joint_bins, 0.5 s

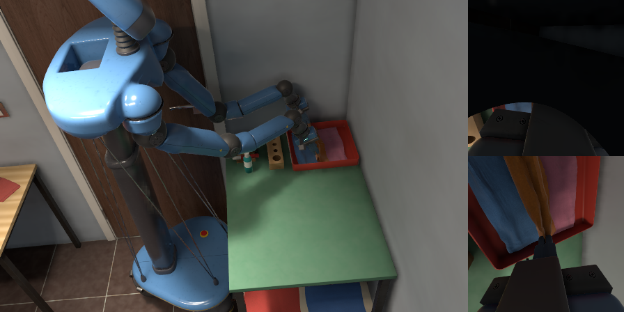R joints -33 43 46 -15 -67 -54, 678 106 862, 44 0 -90, 90 0 44, 3. L joints 10 24 82 5 -80 80, 667 303 873, 44 0 -90, 90 0 44, 2. Torso joints 677. Base. Camera 418 -1282 2217, -5 72 -69, 99 -3 -11

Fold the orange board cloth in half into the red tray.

127 129 121 137 120 127 6 128 125 124 125 119 128 4 128 128 128 128
